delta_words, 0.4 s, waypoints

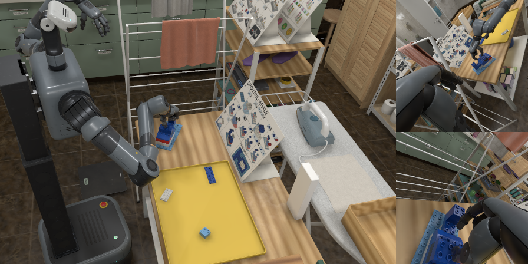R -58 1231 1381, 1 100 2, 48 -3 87, 17, tips 16 24 122, 26 72 125, 6 43 74, -13 40 67. L -439 925 1670, 1 100 0, -93 1 38, 96, tips 17 13 122, 29 -106 123, 6 -107 125, -18 -107 121. Base. Camera 2129, 5 68 73, 100 -7 0

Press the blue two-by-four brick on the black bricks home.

R right 2 up 9 cw 1 open 12t501488503i500503500m500500500r500500499 L right 4 away 2 tipaway 0 B500500500
